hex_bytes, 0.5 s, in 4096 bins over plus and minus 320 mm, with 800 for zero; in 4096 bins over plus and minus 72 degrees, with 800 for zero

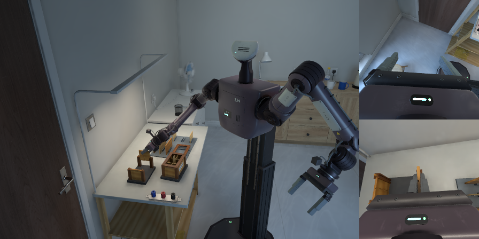R -287 916 1523, -72 67 19, 26 1 97, 6. L 414 678 742, -66 73 -18, -17 8 98, 110. Base. Camera 1055, -2 41 91, 100 4 0

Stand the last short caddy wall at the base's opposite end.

71F8038CC800800800FEE800800800800800800000800800800
